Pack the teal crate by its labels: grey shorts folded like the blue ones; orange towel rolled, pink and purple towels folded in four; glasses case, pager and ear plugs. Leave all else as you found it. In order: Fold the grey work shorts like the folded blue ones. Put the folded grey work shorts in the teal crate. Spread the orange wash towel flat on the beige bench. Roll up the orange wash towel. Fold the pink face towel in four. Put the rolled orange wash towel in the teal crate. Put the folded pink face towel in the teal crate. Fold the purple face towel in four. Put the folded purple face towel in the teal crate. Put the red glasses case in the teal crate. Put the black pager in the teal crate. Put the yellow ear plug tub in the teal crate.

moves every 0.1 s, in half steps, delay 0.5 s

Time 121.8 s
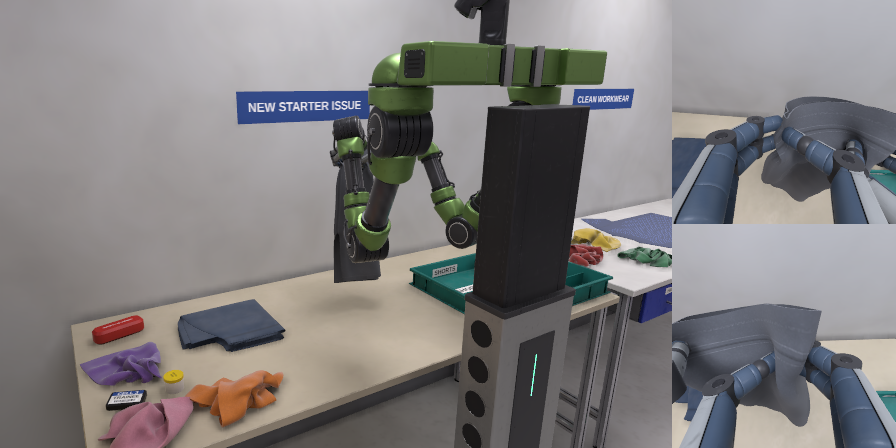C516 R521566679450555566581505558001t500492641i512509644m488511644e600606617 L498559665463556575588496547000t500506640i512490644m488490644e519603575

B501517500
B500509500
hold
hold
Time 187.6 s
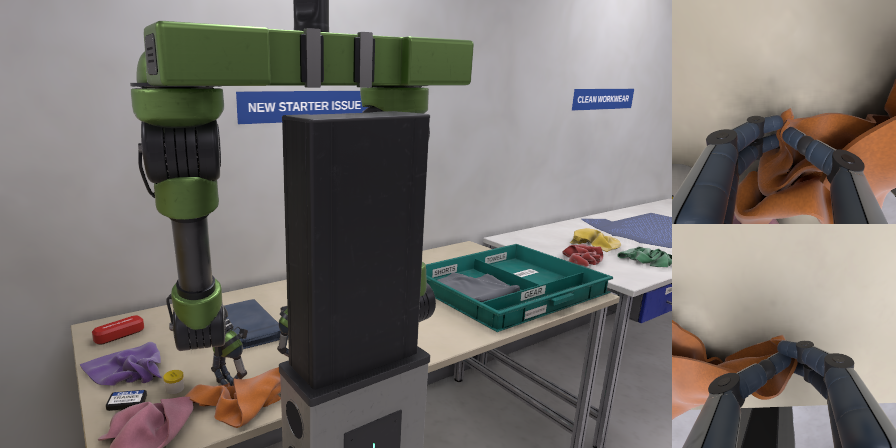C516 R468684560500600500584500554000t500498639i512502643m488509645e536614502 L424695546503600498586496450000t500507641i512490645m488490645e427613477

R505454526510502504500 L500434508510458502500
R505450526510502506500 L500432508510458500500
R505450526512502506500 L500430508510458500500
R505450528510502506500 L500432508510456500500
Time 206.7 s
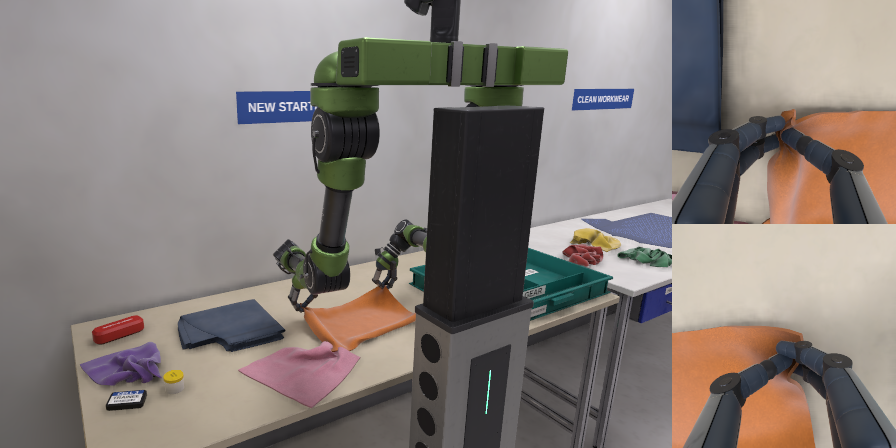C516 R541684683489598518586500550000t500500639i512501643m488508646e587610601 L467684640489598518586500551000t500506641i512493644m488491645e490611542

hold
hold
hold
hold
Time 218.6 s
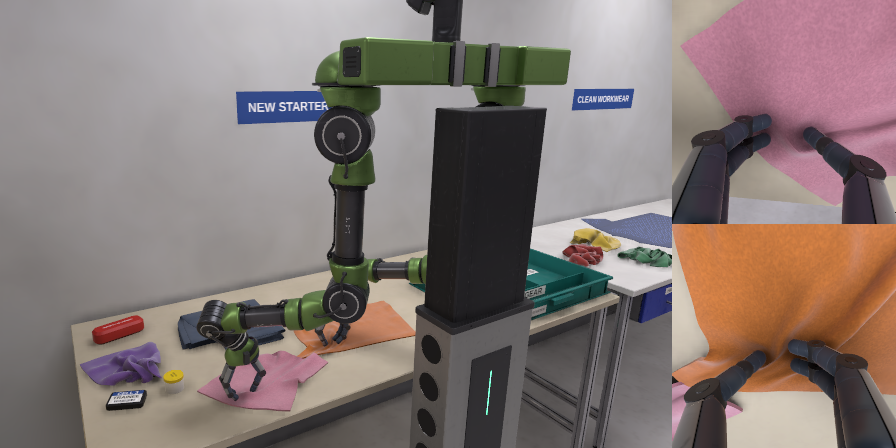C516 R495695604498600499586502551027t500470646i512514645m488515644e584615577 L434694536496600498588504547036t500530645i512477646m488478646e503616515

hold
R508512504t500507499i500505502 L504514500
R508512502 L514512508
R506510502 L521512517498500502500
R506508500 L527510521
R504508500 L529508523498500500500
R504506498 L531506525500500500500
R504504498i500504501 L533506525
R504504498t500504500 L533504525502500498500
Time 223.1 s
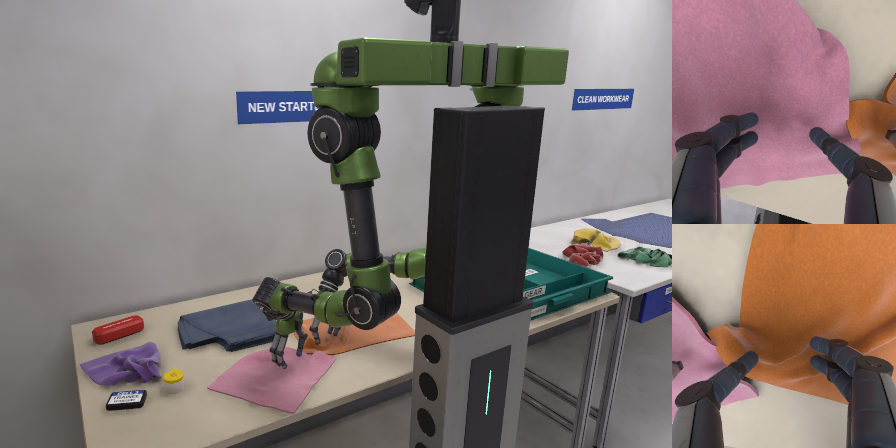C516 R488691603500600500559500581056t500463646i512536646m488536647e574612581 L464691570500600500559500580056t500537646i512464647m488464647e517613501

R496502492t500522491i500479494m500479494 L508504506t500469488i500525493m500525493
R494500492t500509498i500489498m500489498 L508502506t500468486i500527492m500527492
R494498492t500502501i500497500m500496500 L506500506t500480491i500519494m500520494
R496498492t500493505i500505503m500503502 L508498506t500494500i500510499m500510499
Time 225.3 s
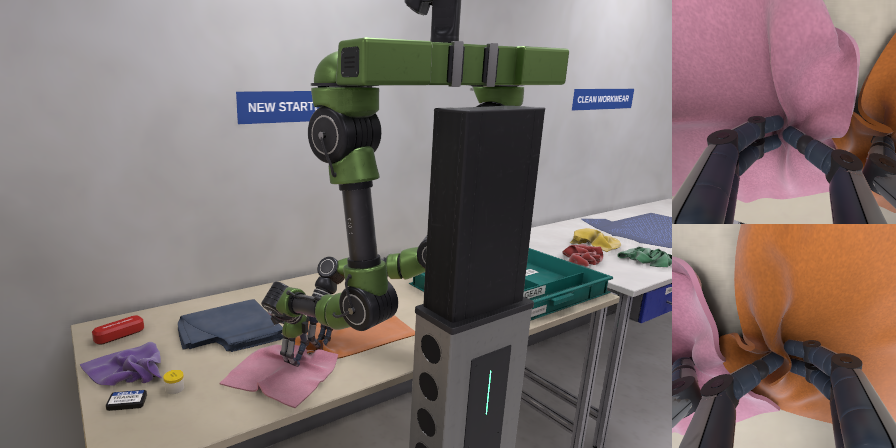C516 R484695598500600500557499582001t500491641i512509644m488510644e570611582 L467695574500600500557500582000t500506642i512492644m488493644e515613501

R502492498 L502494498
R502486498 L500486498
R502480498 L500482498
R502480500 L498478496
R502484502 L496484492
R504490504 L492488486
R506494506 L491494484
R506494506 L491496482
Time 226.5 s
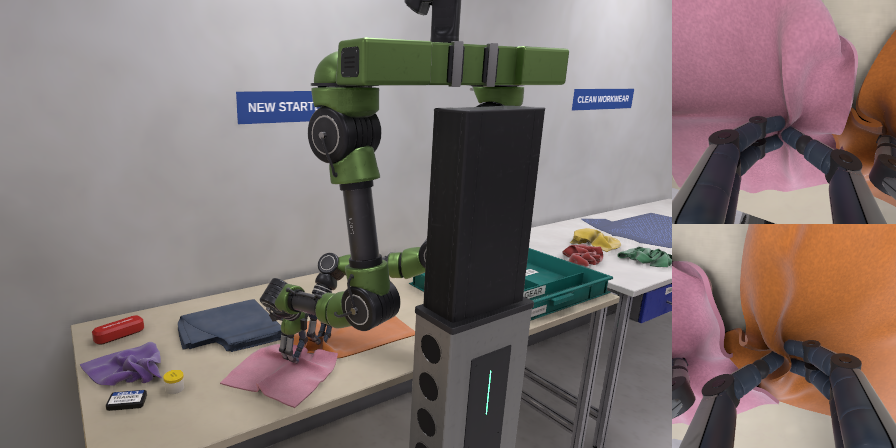C516 R484691599500600500557499582001t500491642i512508644m488510644e571611581 L466691573500600500557500582000t500506642i512493644m488493644e516613500

hold
hold
hold
hold
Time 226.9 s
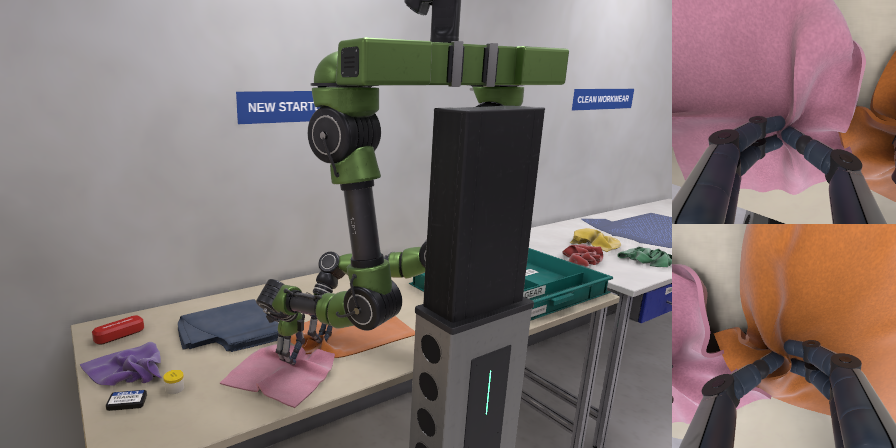C516 R485691600500600500557500582001t500491642i512508644m488510644e571611581 L464691570500600500557500582000t500506642i512493644m488493644e517613501

R504498502 L498498494
R506498504 L494498488
R506498506 L491498482
R506500506 L489498480
R506500506 L489498480
R508500506 L489500482
L492500486
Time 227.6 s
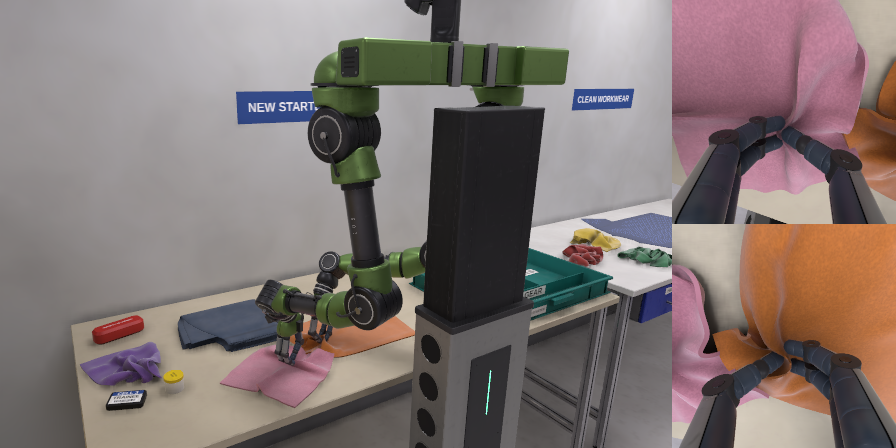C516 R485691600500600500557499582001t500491642i512508644m488510644e572612581 L464691569500600500557500582000t500506642i512493644m488493644e518613501

hold
Rt500525485
Ri500480490
hold
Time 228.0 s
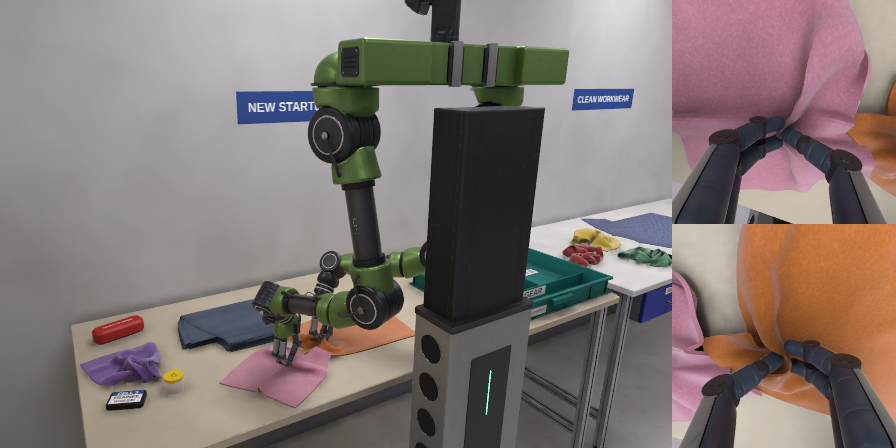C516 R486691601500600500557500582001t500491642i512508644m488510644e572612581 L462691567500600500557500582000t500506642i512493644m488493644e519613502

hold
hold
R506498504 L496498492
R506498506 L494498488
R508500508 L491498484
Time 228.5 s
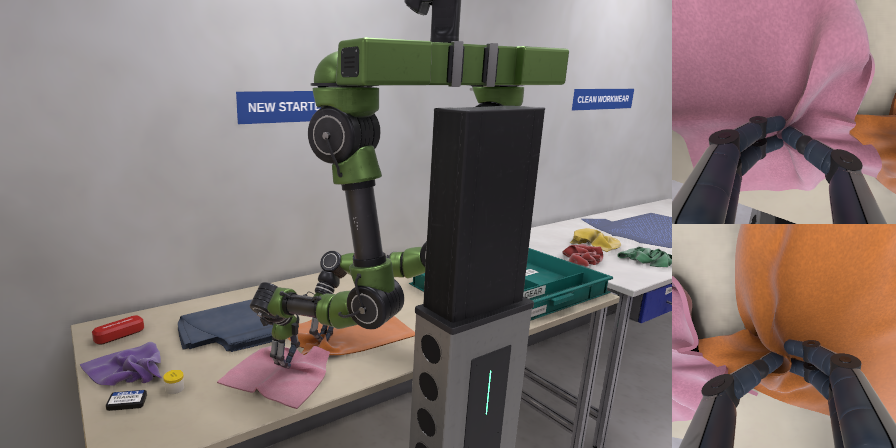C516 R486691601500600500557500582001t500491642i512508644m488509645e572612581 L461691565500600500557500582000t500506642i512493644m488494644e519613502

R508500508 L491500482
R508500508
Li500520489
Rm500481489
hold
Rt500527484
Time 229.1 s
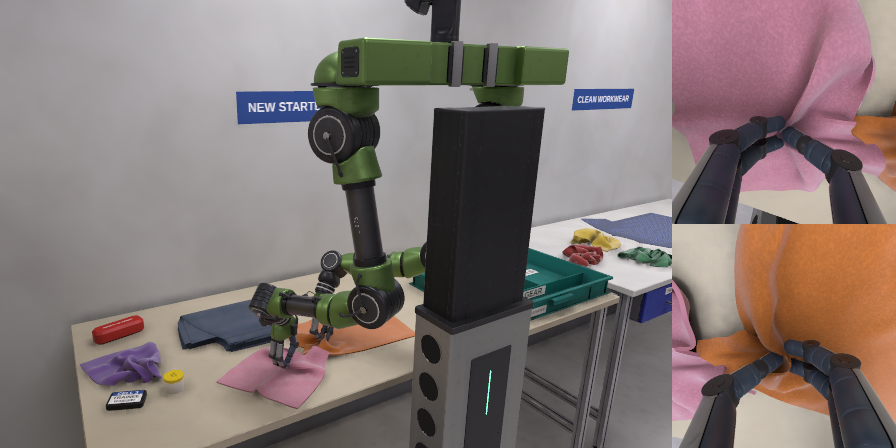C516 R486691601500600500557500582001t500490642i512508644m488508645e572612582 L460691564500600501557499582000t500506642i512493644m488494644e519613503

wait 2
R508500508 L494500490
R510500510 L490500486
R512500510 L489500482
R512500512 L489498480
hold
L492500486
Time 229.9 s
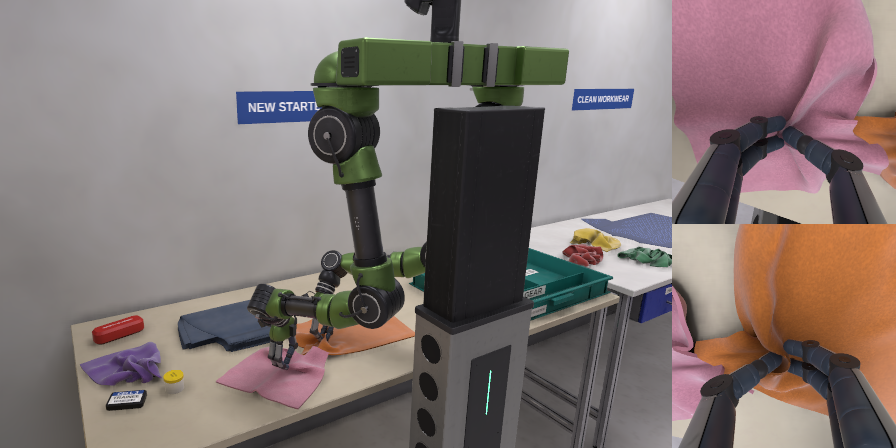C516 R486690602500600500557501582001t500489642i512508644m488507644e572612582 L460691563501600501557499582000t500507642i512494644m488494644e520613503

Rm500484491
Rm500485492
hold
Rt500531482
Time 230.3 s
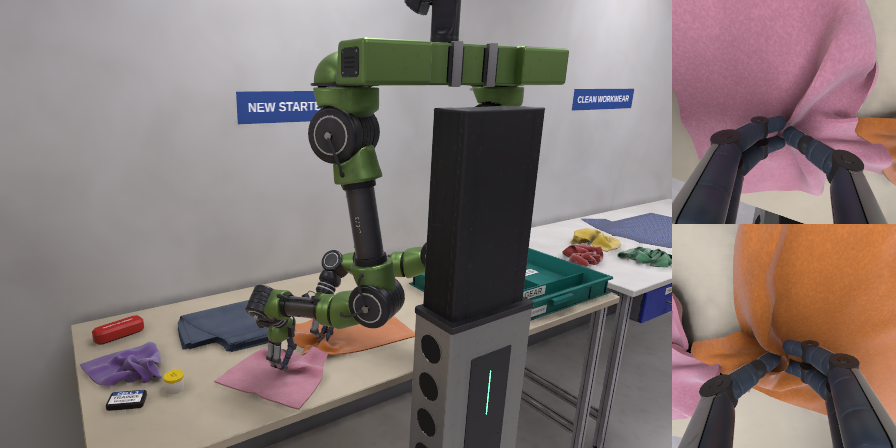C516 R487690602499600499557501582002t500487643i512507644m488504643e573612582 L459691562501600501557499582000t500508642i512494644m488496644e520613504

hold
R510502510 L492498490
R512502512 L490498486
R514502514 L487498482
R514500514 L487500478
R514500514t500533481 L487500480
Lt500472483
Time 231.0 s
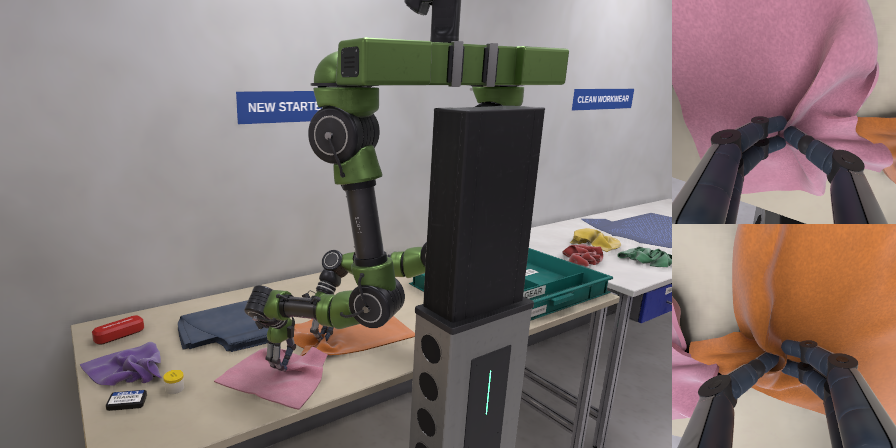C516 R487690602499600499557501582001t500486644i512506644m488502643e573612582 L458691561501600501557499582000t500508642i512494644m488496644e520613504

hold
hold
hold
hold
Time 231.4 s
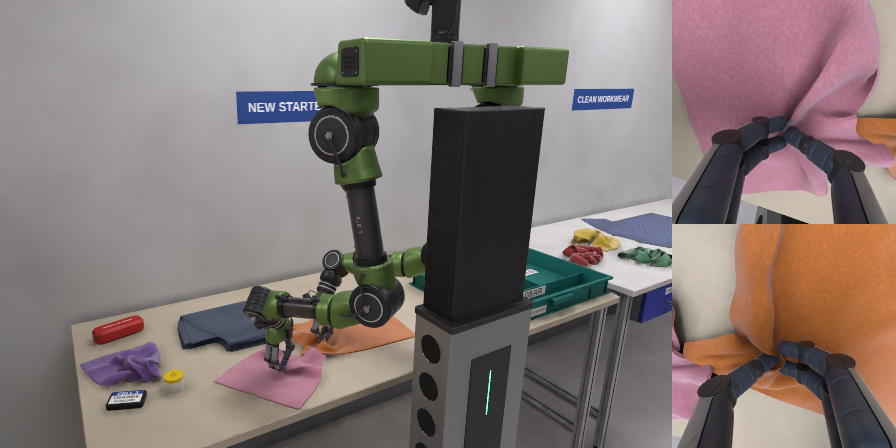C516 R487690603499600499557501582000t500484644i512502643m488500642e573612582 L457691560501600501557498582000t500509643i512495644m488497644e520613505

R512502514 L489500484
R513502516 L487500480
R515502517 L485500477
R515502519 L483498477
L485498479m500512493
Lt500467480m500506497
hold
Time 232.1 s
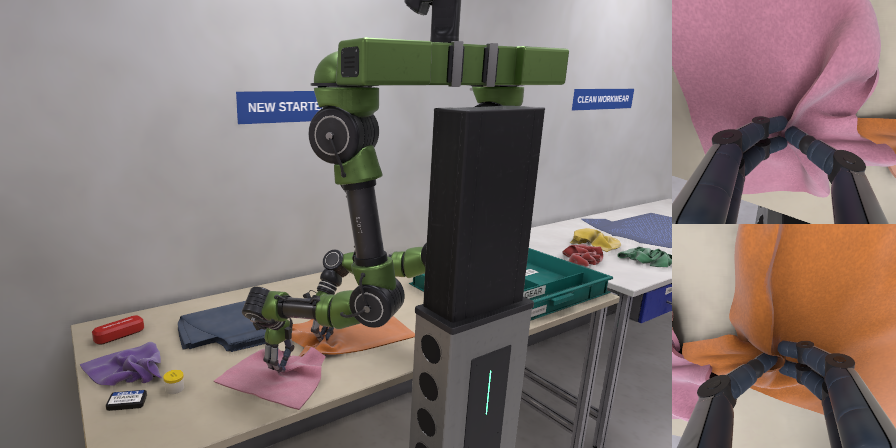C516 R487690603499600499557502582000t500484644i512502643m488500642e573612582 L457691559501600501557498582000t500510643i512495644m488498643e520613505

L490500488
Ri500489493
hold
L488500486
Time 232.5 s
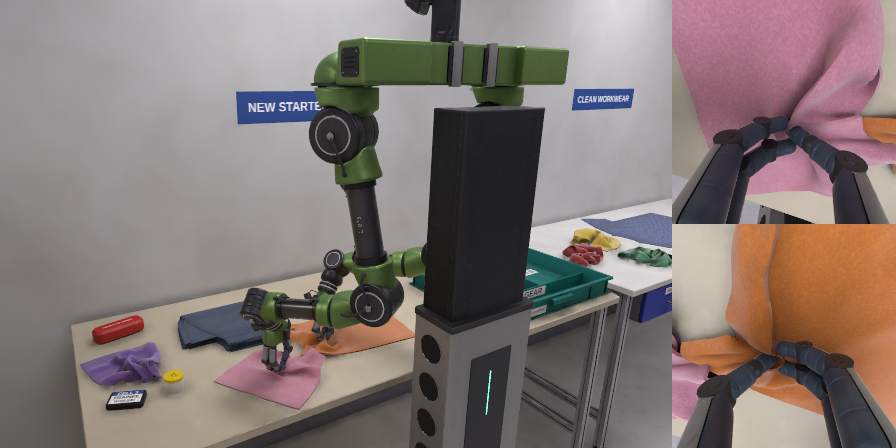C516 R488690604499600499557502582000t500483645i512501642m488499642e573612582 L456691557501600502557498582000t500515645i512497644m488507638e520613506

R513500516 L487500482
R515500519 L483500477
R515502521 L481498475
R512500512i500489494m500488493 L491500480t500474483i500511494m500506496
L496498492t500477485
Lt500504505i500493507m500492508
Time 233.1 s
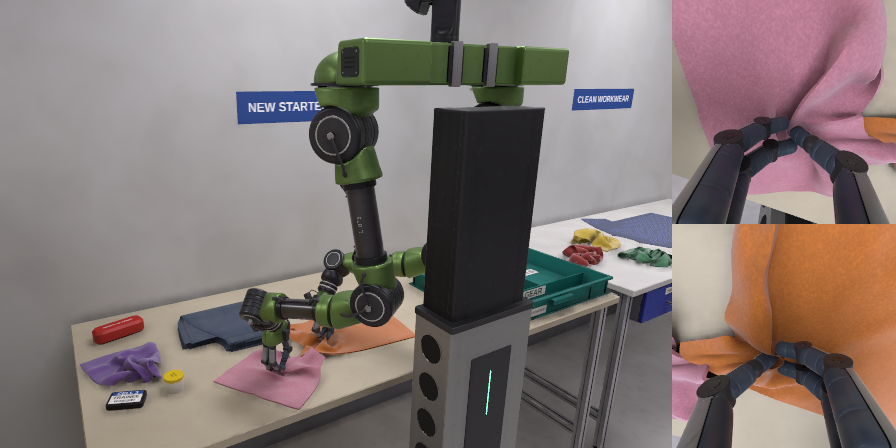C516 R488690604499600499557502582000t500483645i512500641m488499642e573612582 L456691557501600502557498582000t500515645i512497644m488508638e520613506

Li500494506
L502498500500500500500t500501503i500496504
Lt500489495i500505498m500500501
Lt500481490i500513494m500506497
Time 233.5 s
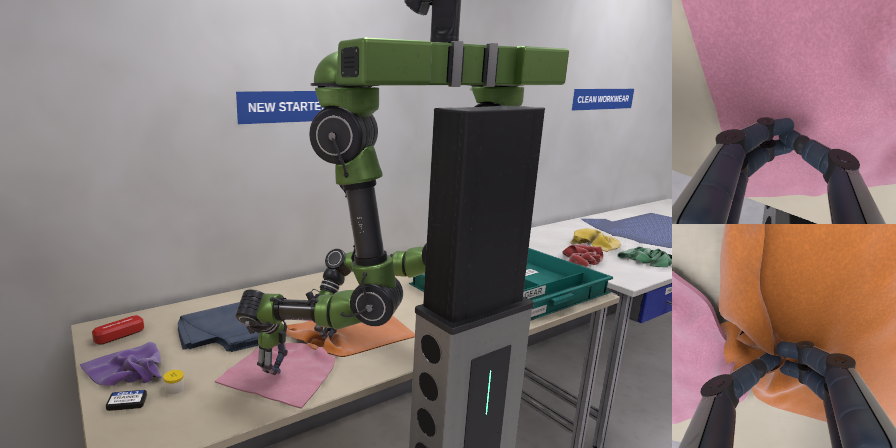C516 R490691606500600500557500582000t500488644i512501641m488502642e574612582 L453691554500600501557500582000t500503641i512501640m488504639e520613507

Lt500480488i500515493m500508496
Lt500480488i500514493m500509496
Lt500483490i500512494m500507497
hold
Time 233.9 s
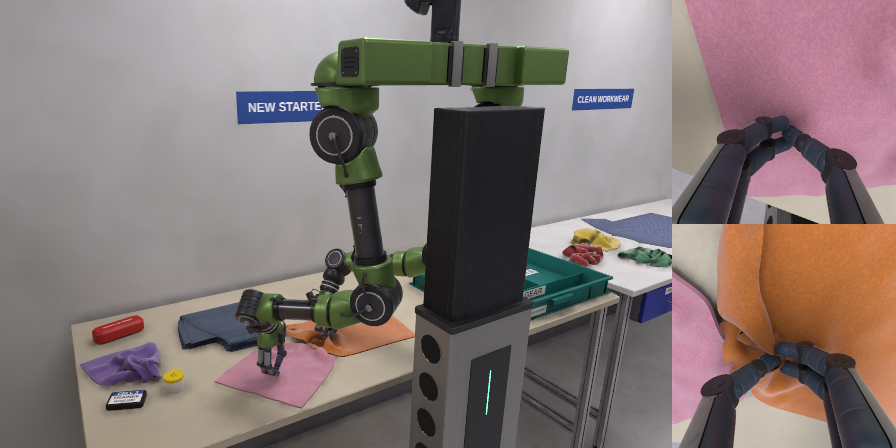C516 R490691606500600500557499582000t500488644i512501641m488502642e574612582 L453691554500600500557500582000t500506646i512497646m488503643e520613507

Lt500484491i500511494m500506497
hold
hold
Lt500483490m500507497
Li500512494
hold
Lt500484490i500511494
Lt500484491m500506497
Lt500483490i500512494m500507497
hold
hold
Lt500484491i500511494
hold
Lm500506497
hold
hold
Lt500483490i500512494m500507497
hold
hold
Lt500484490
Li500511494
Li500512494
Lt500482489i500513493m500508496
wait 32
L508496504500512500500t500484490i500511494m500506497
L516494511500526500500t500492495i500505497m500500499
L522492515502536502500t500509500i500489501m500485503
L523492517502540502500t500506501i500492501m500488504
L525492517502540500500t500513502i500485502m500481505
L525492517500540500500t500506501i500493501m500490503
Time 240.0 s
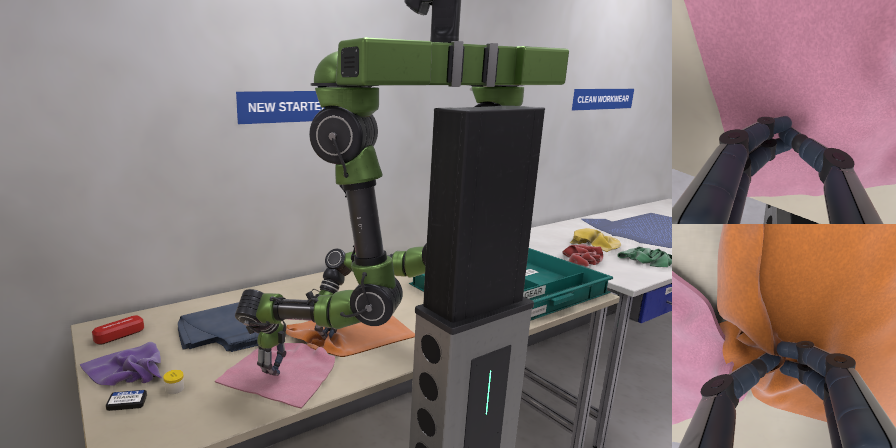C516 R490691606500600500557499582000t500488644i512501641m488502642e574612582 L453691554500600500557500582000t500503644i512500645m488504643e520613507

L525492517500540500500t500512501i500488501m500487501
L523492517500542500500t500504500i500496500m500496500
L523490517502542500500t500511500i500490500m500489500
L523492519502542500500t500503500i500497500m500496500
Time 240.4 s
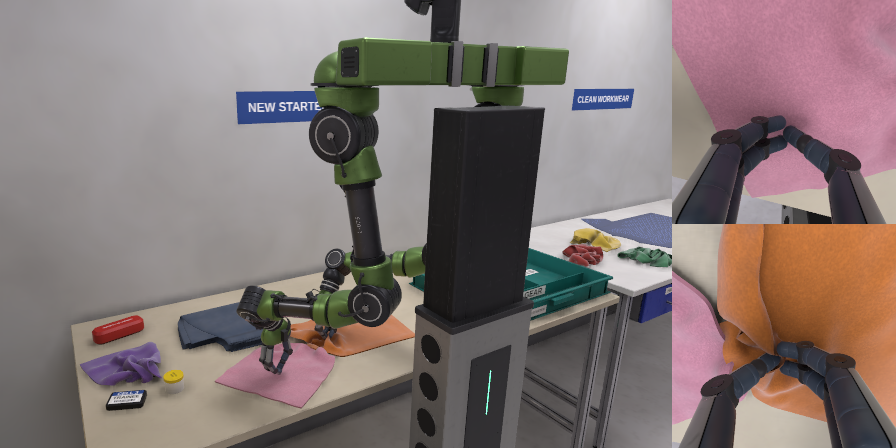C516 R490691606500600500557499582000t500488644i512501641m488502642e574612582 L456690556499600501572500570000t500509644i512492646m488494645e519613506

L523496517502540500500t500510500i500489500m500489500
L523500517500540502500t500503500i500496500m500496500
L525502517500540502500t500511500i500489500m500489500
L525504517500540502500t500503500i500497500m500497500
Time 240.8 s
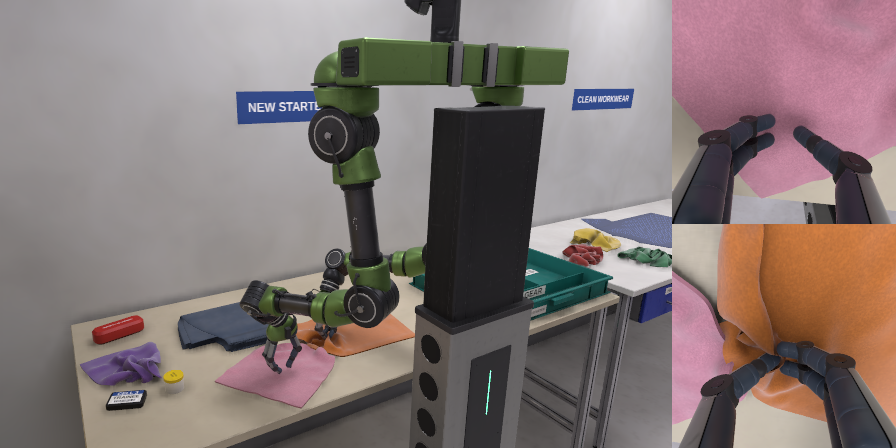C516 R490691606500600500557499582000t500488644i512501641m488502642e574612582 L460689559499600501586500551020t500519646i512482647m488483646e517614505

L523504517502540500500t500510500i500490500m500490500
L523504517502538500500t500503500i500497500m500497500
L523504517502538500500t500511500i500489500m500489500
L525506517500540502500t500503500i500497500m500497500
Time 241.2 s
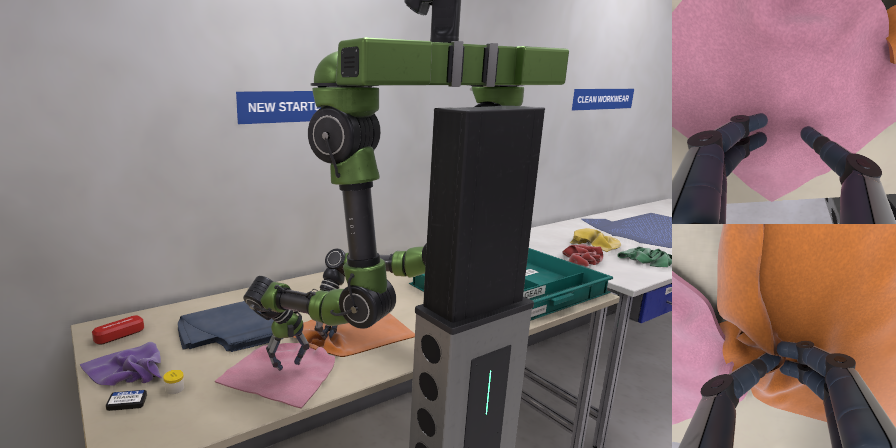C516 R490691606500600500557499582000t500488644i512501641m488502642e574612582 L464688562499600502596501528039t500529646i512473647m488473647e514614505

L526506515500540502500t500510500i500490500m500490500
L524508515500538502500t500510500i500490500m500490500
L516520511500526500500
L510532506
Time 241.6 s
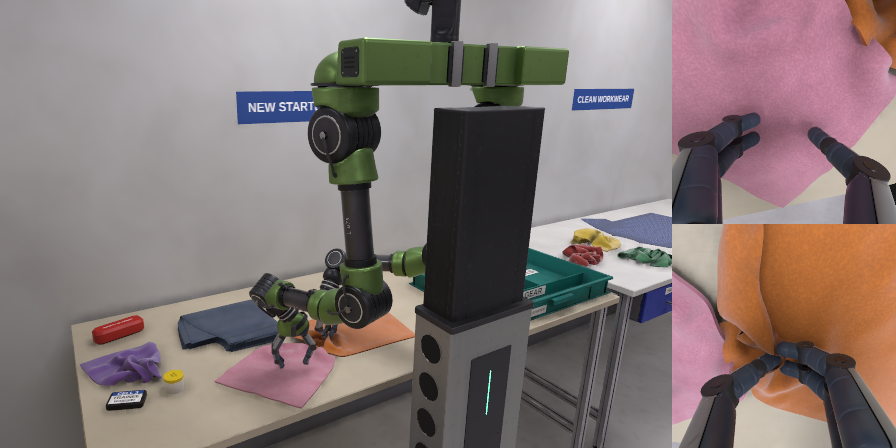C516 R490691606500600500557499582000t500488644i512501641m488502642e574612582 L467689565499600503600501506055t500537646i512465647m488465647e512614505

L504530502500506500500
hold
L502506498
Lt500496500i500503500m500503500
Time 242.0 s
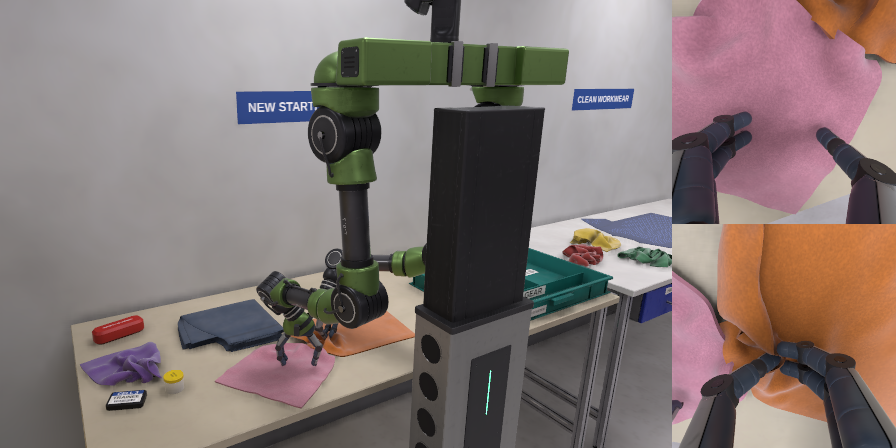C516 R490691606500600500557499582000t500488644i512501641m488502642e574612582 L471691568498600503599502486077t500548646i512454647m488454647e510615505

Lt500493500i500505500m500506500
Lt500478498i500517499m500517499
Lt500465492i500527496m500528496
Lt500467491i500527495m500527495
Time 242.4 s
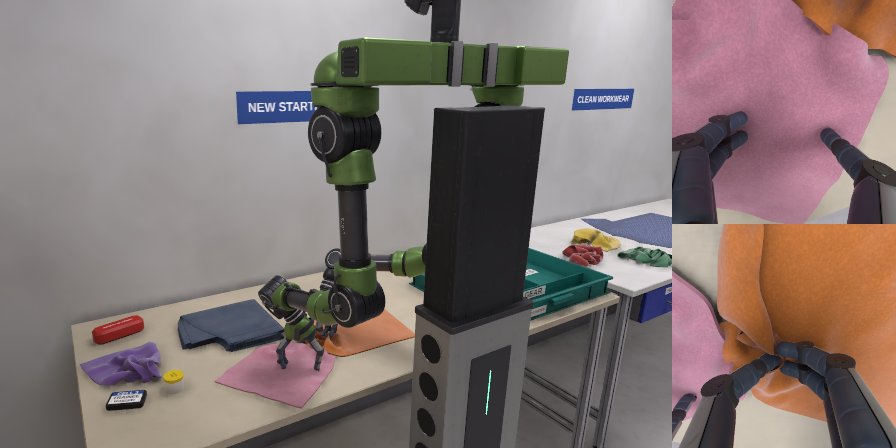C516 R490691606500600500557499582000t500488644i512501641m488502642e574612582 L471694568499600503599502483080t500549646i512452647m488452647e509615506

Lt500479494i500521496m500521496
Lt500493500i500511499m500511499
Lt500501503i500504501m500504501
Lt500508504i500495502m500496502
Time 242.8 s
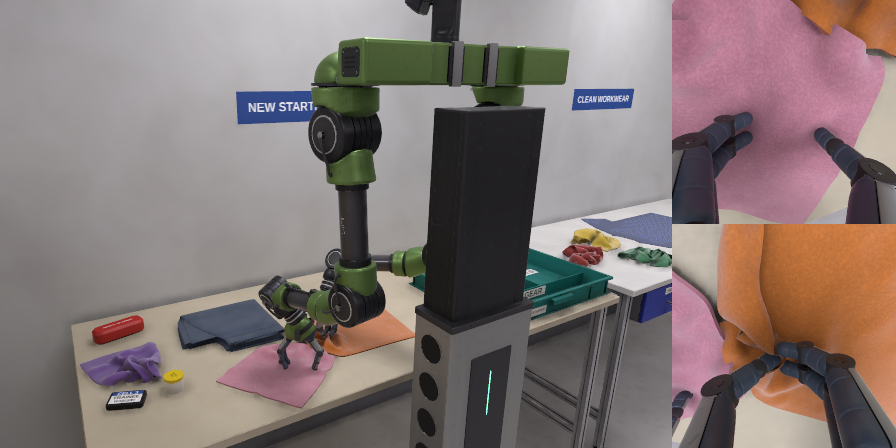C516 R490691606500600500557500582000t500488644i512501641m488502642e574612582 L471694568499600503599502483057t500536645i512462646m488462646e509615506

Lt500518505i500485503m500485503
Lt500523505i500479503m500479503
Lt500521503i500481502m500481502
Lt500517501i500485501m500484501
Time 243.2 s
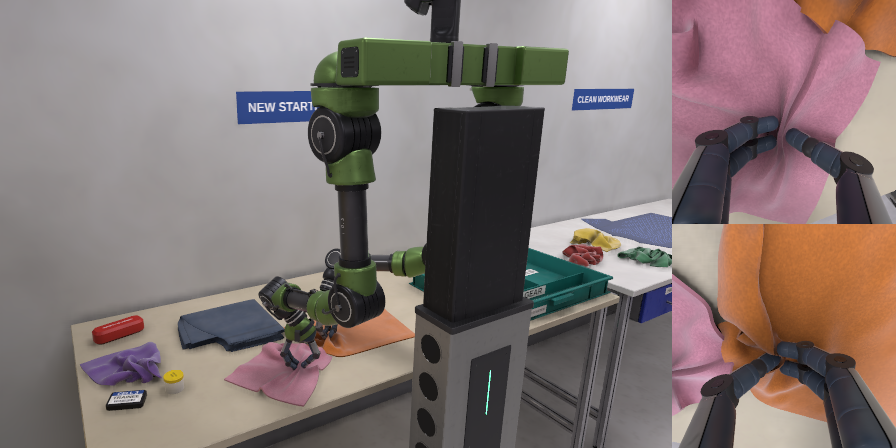C516 R490691606500600500557499582000t500488644i512501641m488502642e574612582 L471695568498600503599502483008t500511640i512486643m488486643e509615506

Lt500513501i500489501m500489501
Lt500509501m500492501
Lt500499501i500502500m500501501
Lt500496500m500504500
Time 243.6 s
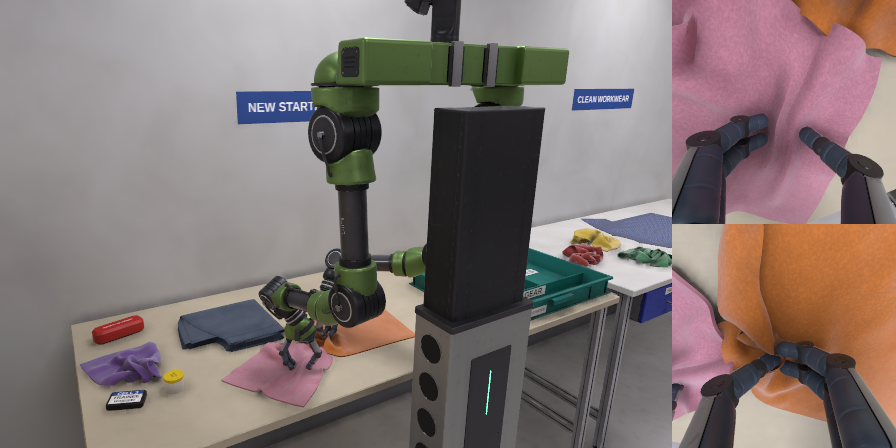C516 R490691606500600500557499582000t500488644i512501641m488502642e574612582 L471694568498600503599502483046t500531645i512469646m488469646e509615506

Lt500491500i500509500m500509500
Lt500494499i500504499m500505499
Lt500480495i500515497m500515497
Lt500468489i500525494m500525494
Lt500466487i500528492m500528492
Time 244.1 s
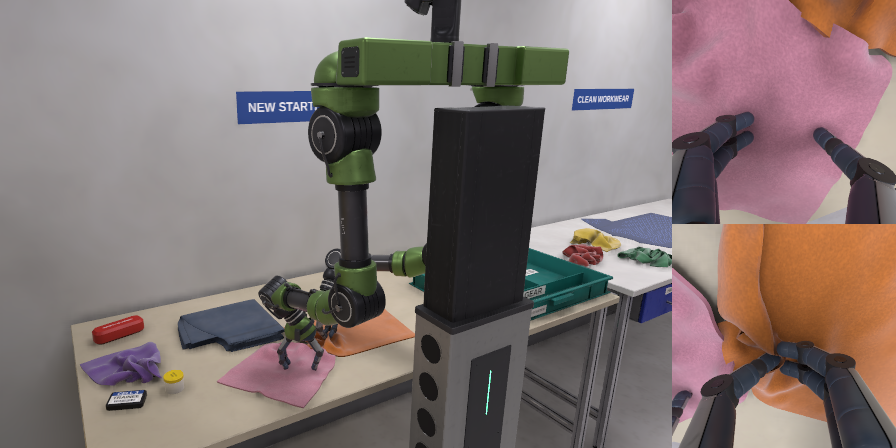C516 R490691606500600500557499582000t500488644i512501641m488502642e574612582 L471694568499600503599502483065t500541646i512460647m488459647e509615506

Lt500478491i500521494m500521494
Lt500493500i500510499m500510499
Lt500496501i500507500m500507500
Lt500504504i500499502m500499502
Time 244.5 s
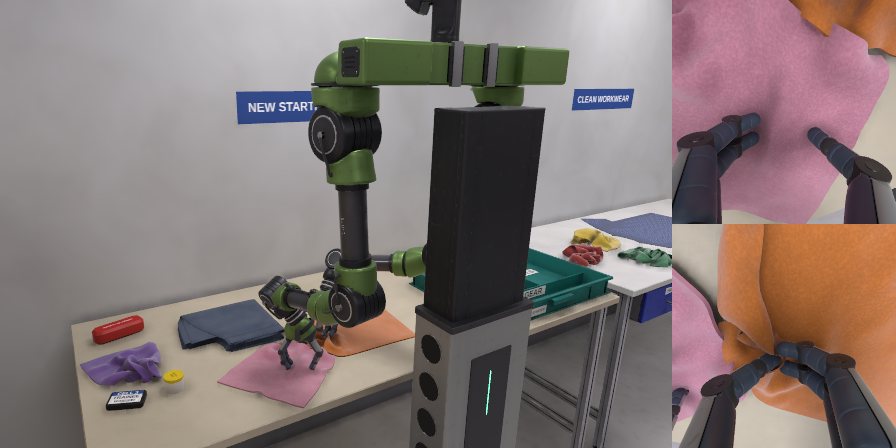C516 R490691606500600500557500582000t500488644i512501641m488502642e574612582 L471694568499600503599502483038t500526643i512472645m488471645e509615506

Lt500514506i500490503m500491503
Lt500517506i500487503m500488503
Lt500517505i500487503m500488503
Lt500513503i500489502m500490502
Lt500510502m500492501
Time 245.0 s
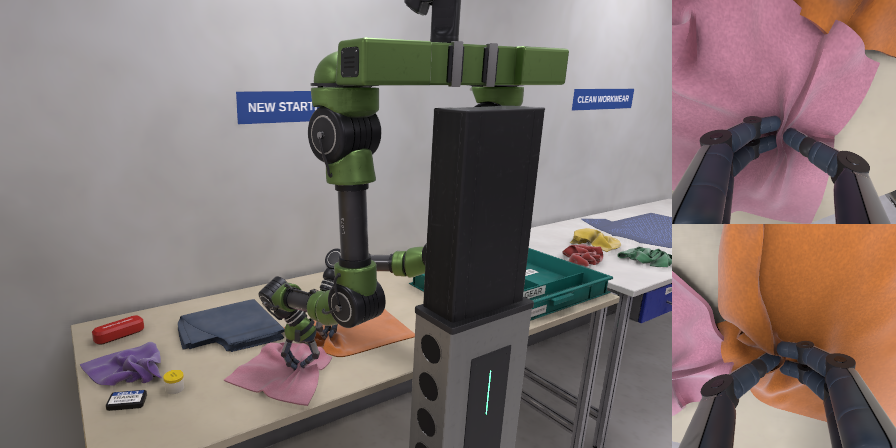C516 R490691606500600500557499582000t500488644i512501641m488502642e574612582 L471695568498600503599502483003t500508639i512488643m488487643e509615506

Li500495500m500494501
Lt500495499i500504499m500504499
Lt500480494i500516496m500516496
Lt500468486i500526491m500526491
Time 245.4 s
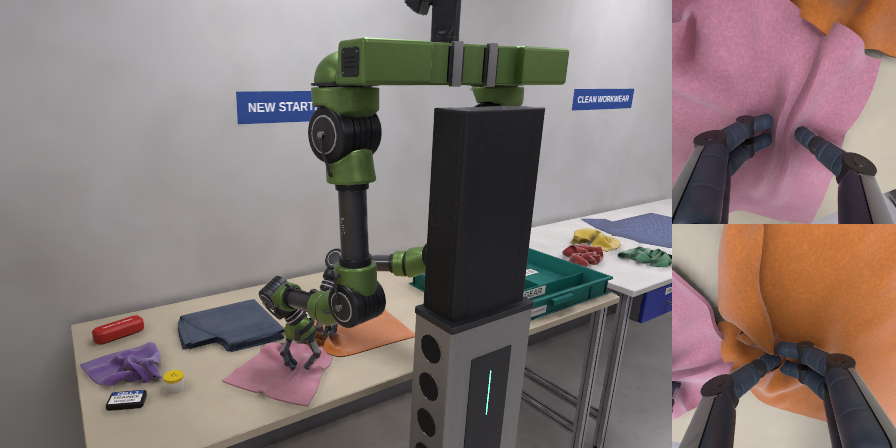C516 R490691606500600500557499582000t500488644i512501641m488502642e574612582 L471694568498600503599502483030t500524645i512477647m488477646e509615506

Lt500469484i500526490m500525490
Lt500483492i500516495m500516495
Lt500491497i500509498m500509498
Lt500491497i500508498
